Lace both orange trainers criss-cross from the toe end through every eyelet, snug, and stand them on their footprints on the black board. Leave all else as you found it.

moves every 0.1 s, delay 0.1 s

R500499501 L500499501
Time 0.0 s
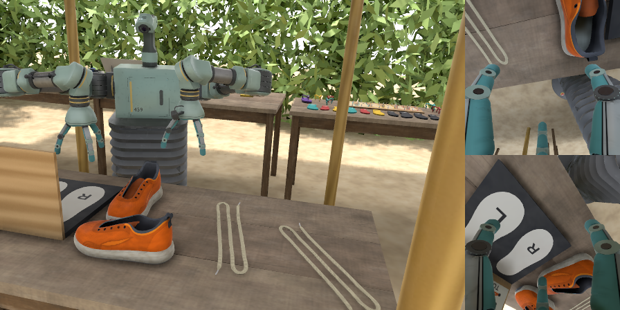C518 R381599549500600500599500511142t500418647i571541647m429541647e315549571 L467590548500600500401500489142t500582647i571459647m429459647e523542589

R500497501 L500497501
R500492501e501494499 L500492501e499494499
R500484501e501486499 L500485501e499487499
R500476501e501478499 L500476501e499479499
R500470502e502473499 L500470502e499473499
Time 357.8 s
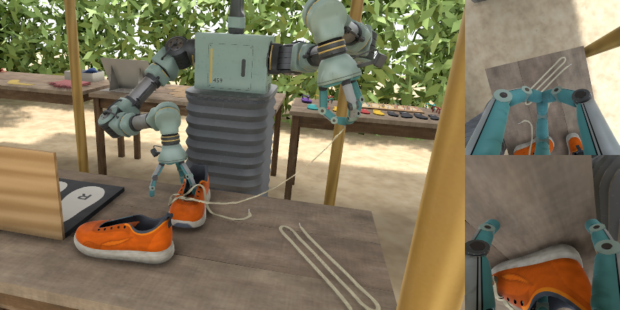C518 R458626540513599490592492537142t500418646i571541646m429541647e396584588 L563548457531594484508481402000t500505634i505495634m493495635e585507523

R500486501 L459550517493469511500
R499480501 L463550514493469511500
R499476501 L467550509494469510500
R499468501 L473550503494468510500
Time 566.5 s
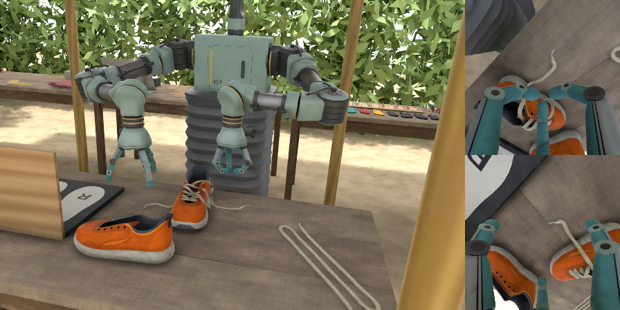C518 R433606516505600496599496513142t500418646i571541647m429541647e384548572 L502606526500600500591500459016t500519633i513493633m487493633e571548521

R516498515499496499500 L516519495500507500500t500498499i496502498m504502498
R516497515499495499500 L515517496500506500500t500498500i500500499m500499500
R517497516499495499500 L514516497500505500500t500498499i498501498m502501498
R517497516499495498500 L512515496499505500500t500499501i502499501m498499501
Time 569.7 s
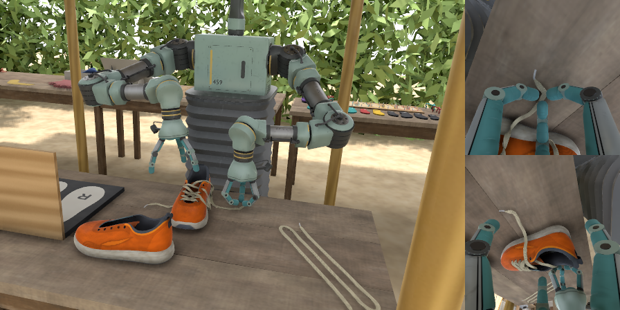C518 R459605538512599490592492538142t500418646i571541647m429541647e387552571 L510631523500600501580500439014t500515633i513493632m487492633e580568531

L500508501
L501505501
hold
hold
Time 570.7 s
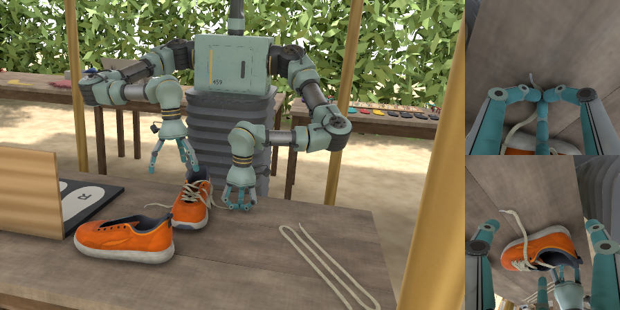C518 R459605538512599490592492538142t500418646i571541647m429541647e387552571 L510634523500600500579500439005t500510632i509494633m491494632e580571533

Lt500495500i495502500m504503500
L500500501t500495500i495503500m504503500
Lt500499499i494503499m502502500
Lt500498498i497502497m502501498
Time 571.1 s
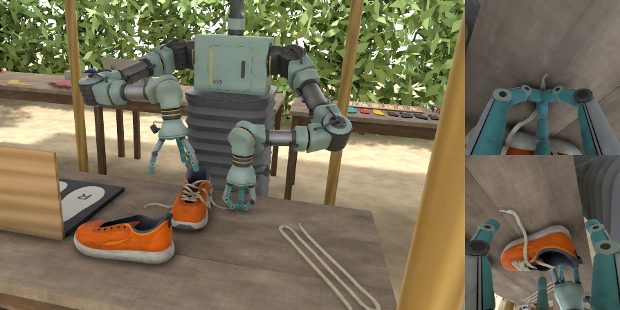C518 R459605538512599490592492538142t500418646i571541647m429541647e387552571 L510634523500600500579500439000t500507634i507496635m493496633e580570533

L500500501t500495496i494503494m505503496
Lt500493496i492504493m507504495
hold
hold
hold
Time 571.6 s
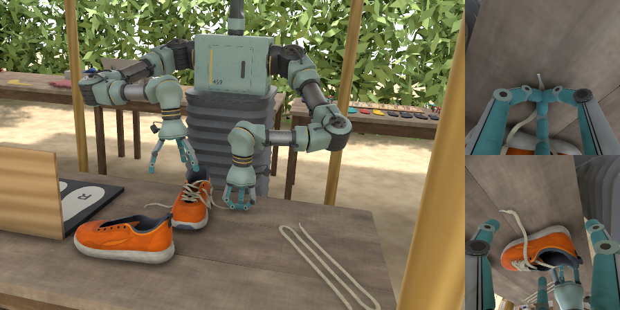C518 R459605538512599490592492538142t500418646i571541647m429541647e387552571 L510634523500600500579500439000t500506634i507496635m494496633e580570533

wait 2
L500487500500498500500
L500473498500495500500
L499457492499493500500
L499447488500492500500
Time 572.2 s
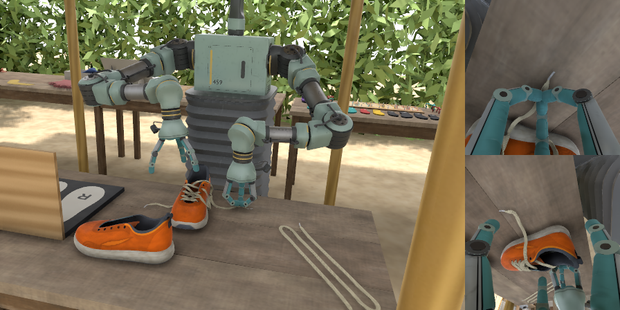C518 R459605537512599490592492538142t500418646i571541647m429541647e387552571 L510629523500600500581500442000t500506634i507497635m494495633e580568531

L498440482500492500500
L498436480500492500500
L498434478500492500500e495453483
L498434478500491500500
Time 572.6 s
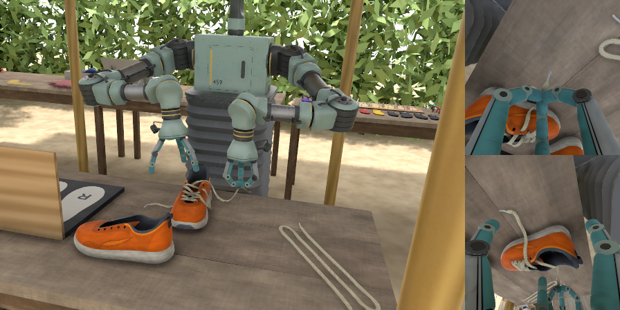C518 R459605537512599490592492538142t500418646i571541647m429541647e387552571 L509610517500600500586500449000t500506634i507497635m494495633e579554525

L498434477500491500500
L497434477500492500500
L497434478500492500500
R500501501 L497436479500492500500
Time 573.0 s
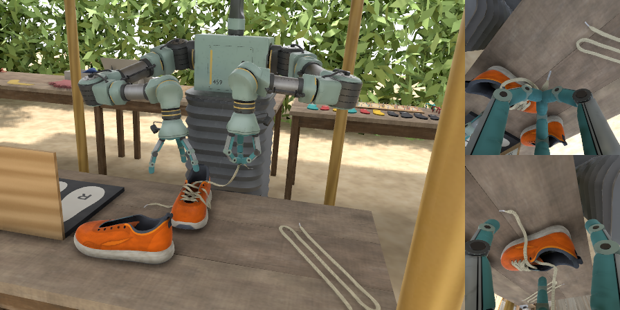C518 R459605537512599490592492538142t500418646i571541647m429541647e387552571 L508588509500600500591500459000t500506634i507497635m494495633e578537520

R500514501 L498444482500492500500
R500528501 L499455485500492500500
R500534501 L500471491500492500500
R501530501 L501484496500492500500e497491500
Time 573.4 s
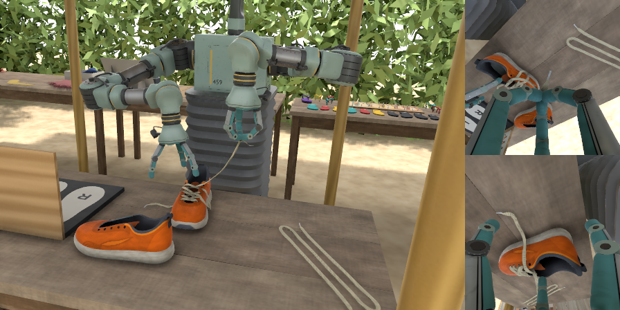C518 R459610537512599490592492538142t500418646i571541647m429541647e388555572 L507570502500600500595500467000t500506634i507497635m494495633e576521519

R501524501 L501493500500491500500e496498499
R501521501 L501496501500491500500
R500520501 L501496501500492500500
R500520501m499500500 L501497501500492500500
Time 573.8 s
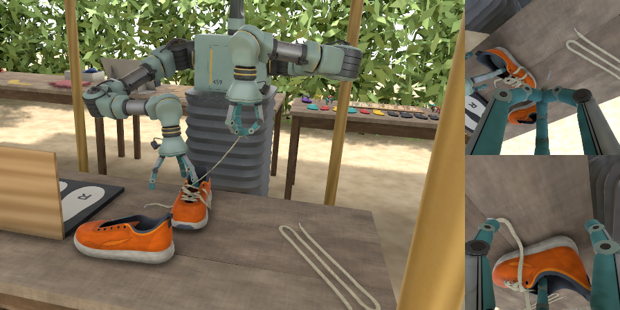C518 R459619537513599490592492538142t500418646i571541647m430541646e389562575 L508567501500600500597500477000t500506634i507497635m494495633e575518519

R500516501 L501497501500492500500
R500511501 L501496500500492500500
R500506501 L501496500500492500500
L501496501500492500500
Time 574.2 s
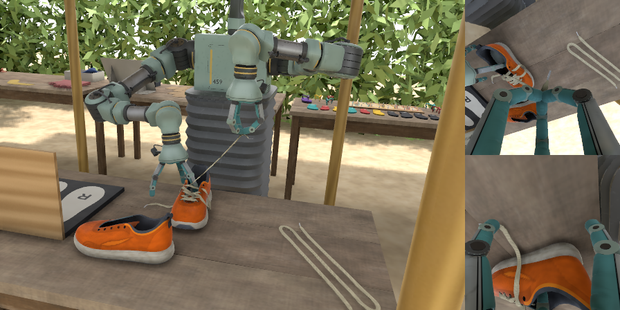C518 R459625538513599490592492538142t500418646i571541647m429542646e390566577 L508566501500600500599500486000t500506634i507497635m494495633e575516519

R500501501 L501497501500492500500
R501501501 L501496501500491500500
L501496501500491500500
R501501500 L501496501500492500500
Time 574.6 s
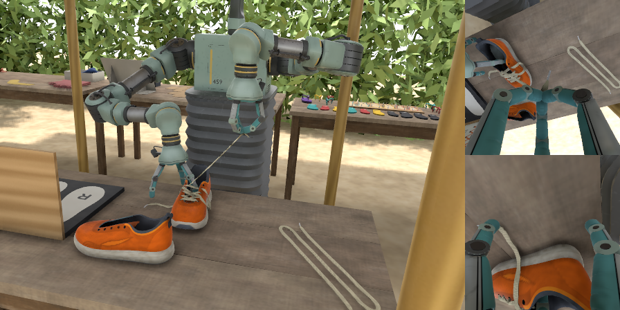C518 R459625538513599490592492538142t500418646i571541647m429542646e390567577 L508565501500600500600500496000t500506634i507497635m494495633e576514520

R500501500m500499501 L501497501500495500500
R500502500
R500502501
R501503501
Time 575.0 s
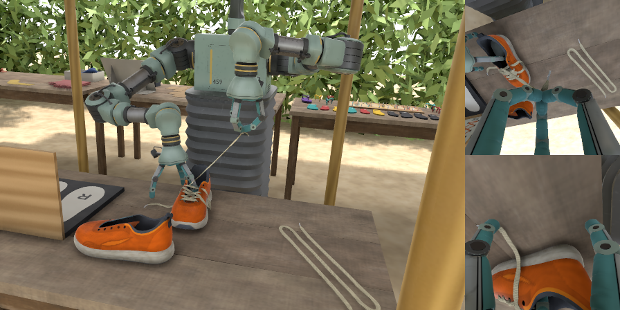C518 R459626538513599489592492539142t500418646i571541647m428542647e390567577 L508565501500600500600500502000t500506634i507497635m494495633e576513520

Rm501498501
hold
Rm502497501
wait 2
Rm502497501
L502498501
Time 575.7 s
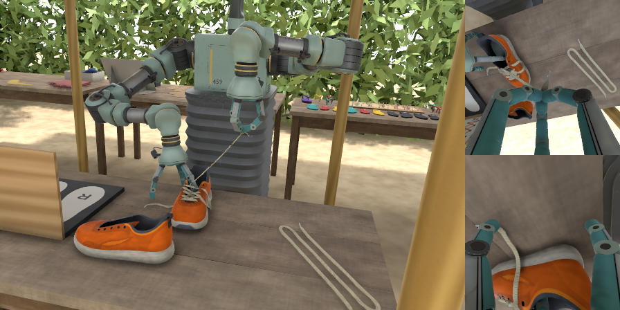C518 R459626538514598489592491539142t500418646i571541647m428541646e390568578 L508565501500600500600500502000t500506634i507497635m494495633e576513520

Rm503497501 L503496500
L504495500
L504495500
L504495500
Rm503497502 L504494499
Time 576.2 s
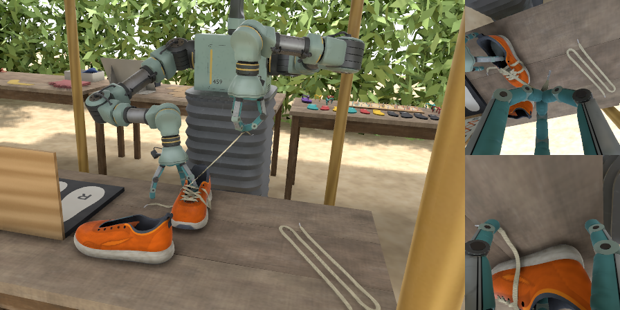C518 R459626538514598489592491539142t500418646i571541647m428541646e390568578 L509564501500600500600500502000t500506634i507497635m494495633e576512520

L503494499
Rm504497502 L503494499
L503495500
L504495500
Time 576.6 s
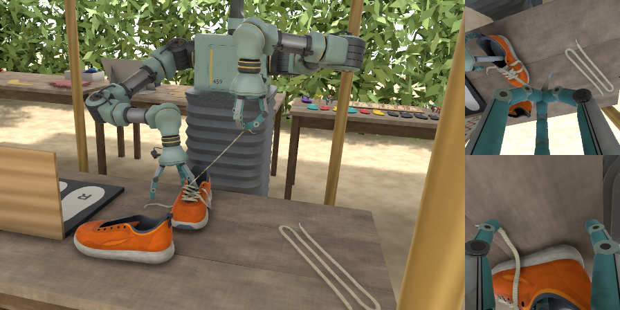C518 R459626538514598489592492539142t500418646i571541647m428541646e390568578 L510562500500600500600500502000t500506634i507497635m494495633e577511520

L504495500
L504494500
Rm504496503 L503494499
L503494499
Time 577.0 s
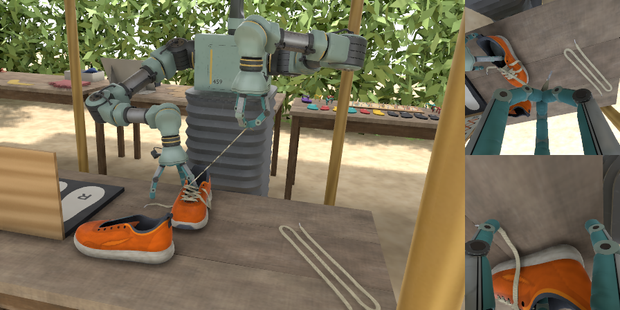C518 R459626537514598489592492539142t500418646i571541647m428541646e390568578 L511561500500600500600500502000t500506634i507497635m494495633e578510521

L504495499
L504494500
Rm505496502 L504494500
L504494500
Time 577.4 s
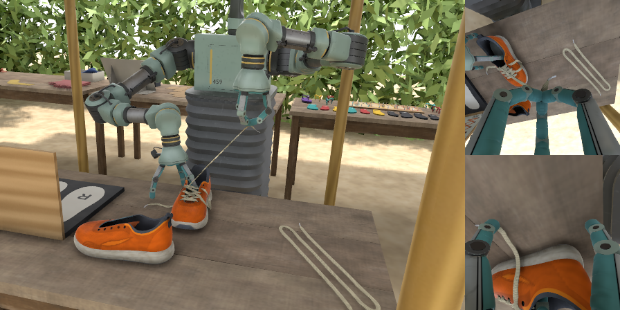C518 R459626538514598489592491539142t500418646i571541647m428541647e390568578 L512559499500600500600500502000t500505633i506497634m495496633e579509521

L504495500
L504495500
L503495500
L503495499
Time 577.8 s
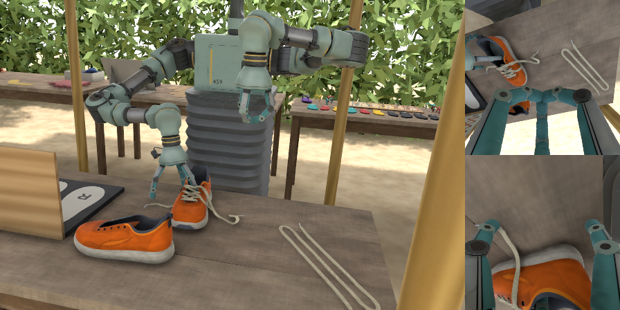C518 R459626537514598489592491539142t500418646i571541647m429541646e390568578 L514558499500600500600500502000t500506633i506496634m494496633e580508521

L503495499
L504495499t500496497i494504495m504504496
Lt500497498i495502497m503502498
Li495502496
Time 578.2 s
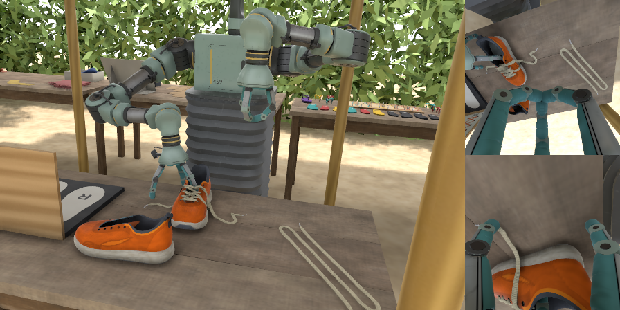C518 R459626537514598489592491539142t500418646i571541647m429541646e390568578 L515557498500600500600500502000t500506633i506496634m494496633e580508522

L500498501
Lm503502497
Rm505497503 Lt500497497i495502496
R500500500 L500501502500501500500
R503486496 L497518505500510500500t500500498i498501497m501501498
R507471490e507483480 L494539509500522500500t500506499i503498498m496498499
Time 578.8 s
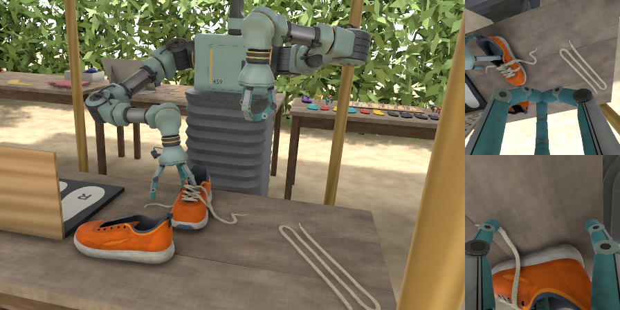C518 R459626537514598489592491539142t500418646i571541647m429541647e390568578 L515556498500600500600500502000t500506633i507496634m494495633e580507522

R507465491 L491557512500532500500t500509500i507496499m493496500
R504471496m501498500e505486486 L490563513500536500500t500508501i506496500e494563494
R500479502e498485493 L489563514499536500500t500505500
R498482505m498500499e497487496 L489563515499536500500t500501500
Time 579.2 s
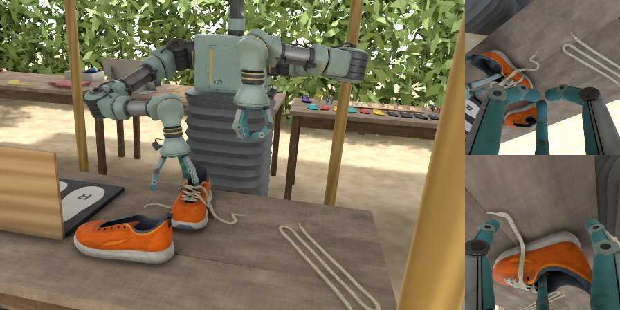C518 R461617535513599490592492538142t500418646i571541647m434538649e391562573 L512572501500600500596500472012t500514633i512493632m488492632e580521520

R497482505m497502499 L489563515499536500500m499500500
R497483505m497503498 L489563515500537500500
R497483505 L489563514500537500500m500501500
R497483505m498502499 L490563514500536500500i500501500
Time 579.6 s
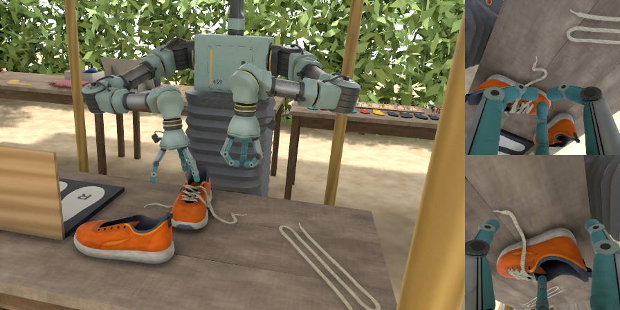C518 R460611536512599490592492538142t500418646i571541647m431539648e389558571 L509594506500600500576500435015t500516633i513492633m487492632e577542521

R497483504 L490564514500536500500e488562519
R498484504m499500500 L490561514500535501500
R499488504 L493544510499526501500
L496523506
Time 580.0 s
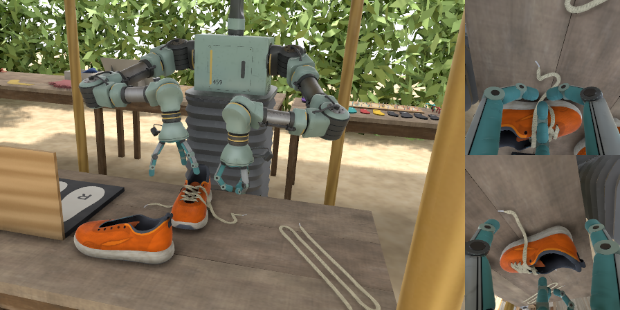C518 R459606537512599490592492538142t500418646i571541647m429541647e388553571 L505616510500600501542500409015t500516633i513492633m487492632e573563527

L499506502499505500500
hold
hold
L502517503500502500500
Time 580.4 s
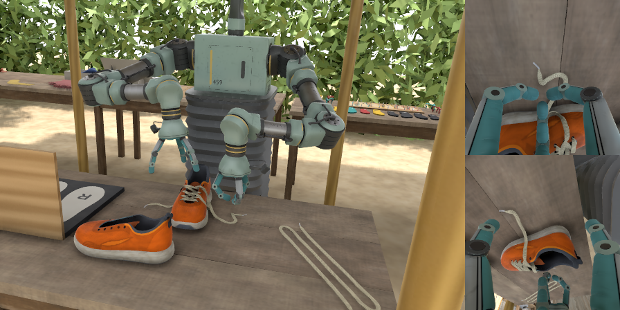C518 R459605538512599490592492538142t500418646i571541647m429541647e387552571 L504622512500600500530500405015t500516633i513492633m487492632e572568529

L504533505500503500500
L504536506500503500500
L502523503
L501512501
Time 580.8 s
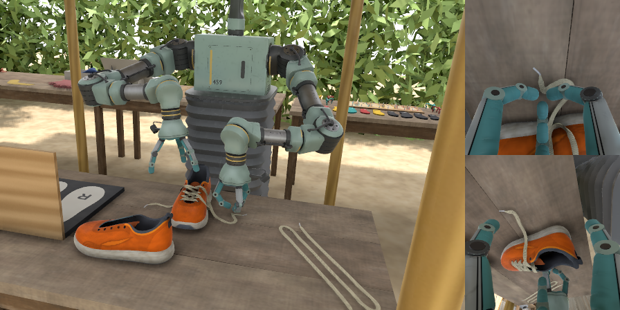C518 R459605538512599490592492538142t500418646i571541647m429541647e387552571 L505630513500600500527500404015t500516633i513492633m487492632e573573532

L500507501
L500505501
hold
hold
